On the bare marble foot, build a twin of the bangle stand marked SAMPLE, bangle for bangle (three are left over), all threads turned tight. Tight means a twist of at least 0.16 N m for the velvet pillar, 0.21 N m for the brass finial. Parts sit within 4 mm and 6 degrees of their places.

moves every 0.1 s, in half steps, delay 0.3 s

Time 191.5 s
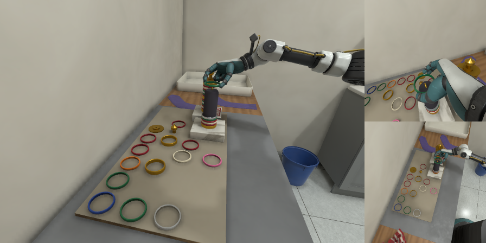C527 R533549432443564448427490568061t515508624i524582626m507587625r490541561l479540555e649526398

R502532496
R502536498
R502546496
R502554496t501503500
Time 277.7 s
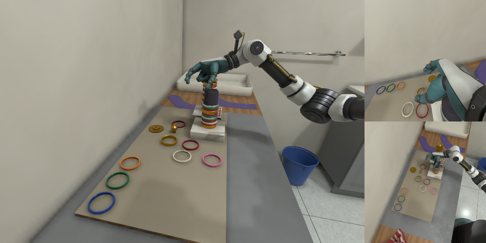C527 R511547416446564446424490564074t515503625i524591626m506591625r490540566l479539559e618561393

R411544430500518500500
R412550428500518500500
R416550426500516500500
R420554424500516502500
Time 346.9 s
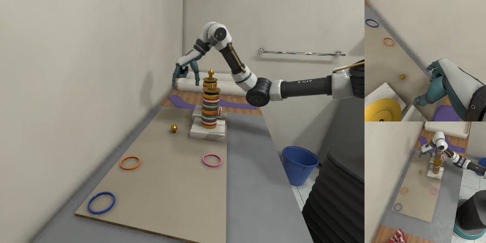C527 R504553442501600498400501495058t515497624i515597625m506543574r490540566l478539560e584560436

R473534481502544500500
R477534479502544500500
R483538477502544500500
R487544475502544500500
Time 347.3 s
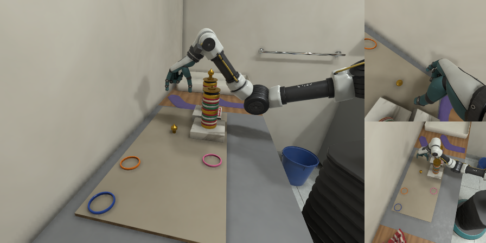C527 R497559440500600498403500523058t515497624i515597625m506543574r490540566l478539560e578564424

R493550472502544500500
R499556474502546500500
R505562474502544500500
R507570478502542500500
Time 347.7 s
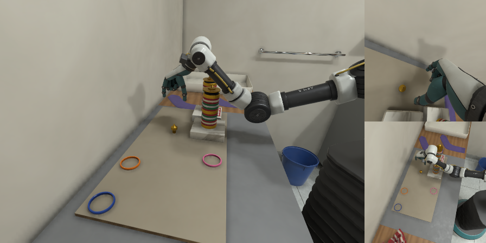C527 R493567436500600499413501550058t515497624i515597625m506543574r490540566l478539560e576568414

R507572484502536500500
R508558490502526500500
R506532496
hold
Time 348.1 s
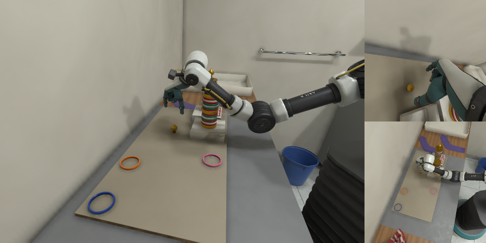C527 R493579432500600500431500572058t515497624i515597625m506543574r490540566l478539560e577574405

hold
hold
R502496498
Rt500499500i501501500m500500504
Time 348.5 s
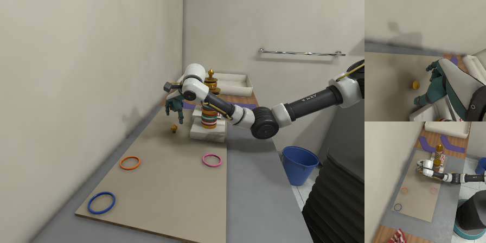C527 R494587431500600501440499580058t515497624i515597625m506543574r490540566l478539560e578578402

Rt500496500i504504500m499502520
Rt500493500i506507500m499522542
Rt500493499i507507499m500555545
Rt500495499i505504499m501554529
Rm501541509
Rm501518500
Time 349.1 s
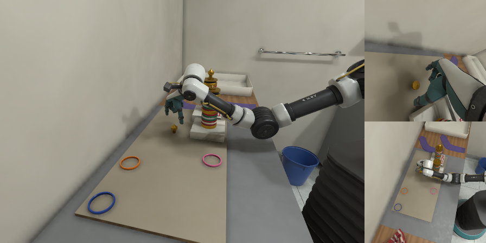C527 R494587431500600501440499580066t515493624i518601625m505546596r490540566l478539560e578578402

hold
Rt500505501i501492501m500494499
R504506498t500511501i500484501m500489499
R504514498t500515501i500485501m500488500
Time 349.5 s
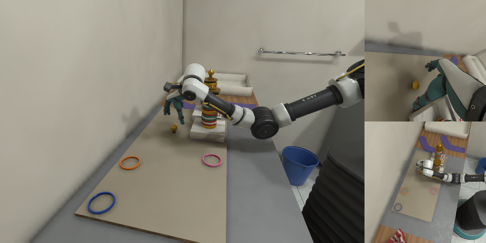C527 R494587431500600500440500580096t515488623i523605624m506603626r490540566l478539560e578578402

R504522498t500513500i500487500m500487500
R502522498t500512500i500487500m500487500
R502522498t500513500i500488500m500488500
R502520498t500511500i500495500m500490500
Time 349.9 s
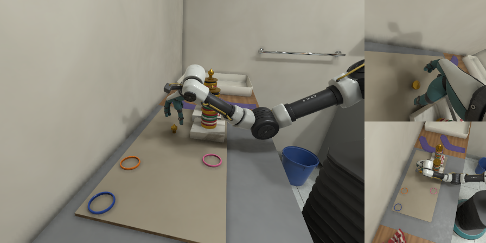C527 R494588431500600501440500580080t515498624i523591625m506595625r490540566l478539560e579579402

R502516498t500504500i500497500m500495500
R502514498t500503500m500496500
R502512498t500501500i500498500m500499500
R504510498t501508499i500495499m500496499r500500499l500500499
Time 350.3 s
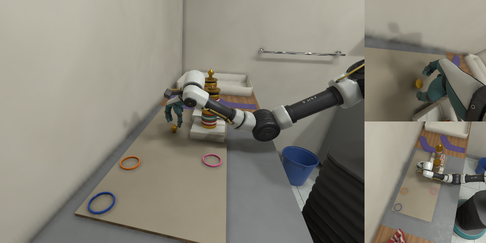C527 R494593431500600500440500580050t515514624i523578625m506580625r490540566l478539560e580581403

R504508498t500503500i500498500m500499500r500499500l501500500
R502506500t500508499i500496500m500496500r500500498l501500498
R502506500t500508501i500492501m500491501r500500501l500500501
R502508500t500510500i500489500m500489500
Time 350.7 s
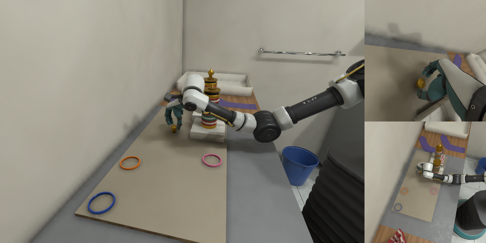C527 R494596431500600500440500580044t515517624i523576625m506577625r490540566l478539559e581582402

Rt500510500i500489500m500488500l500500501
R502500498t500502499i500500499m500501499
Rt501510497i499499499m500500499r500500497l501500497
Rt502515495i499496498m500498498
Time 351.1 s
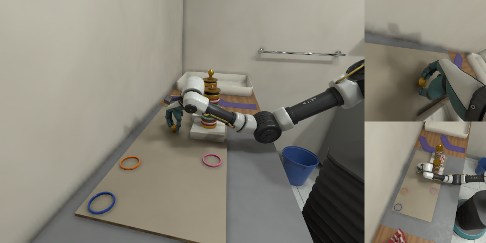C527 R494599431500600500440500580025t515526625i524566626m506566625r490540566l478539560e582583403

Rt502513496m500496498r500500497
Rt502514496i499490497m500492497r500500497l501500497
Rr500500497
R502494500t501510497i499492498m500494498
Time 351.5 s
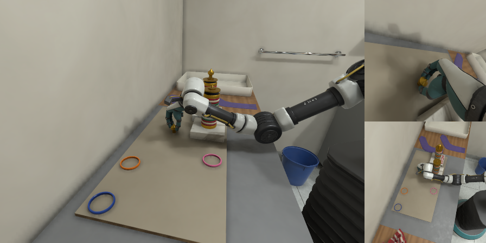C527 R494599431500600500440500580024t515529624i523567625m506567625r490540564l479539558e582583403

R502488500m500495499r500500497l500500498
R502476498t501511498l500500498
R502462498r500501497l500500498
R502462498
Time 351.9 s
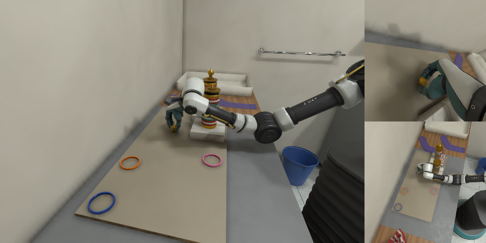C527 R494599431500600500440500580023t515529624i524566625m506566624r490540561l479539555e582583403

R504474498t502514496l500501499
Rt502516495i499492498m499494498r499501499l500501499
Rt502517495i499491498m499493498
Rt502518494i498490497m499492497r500501499l500501499
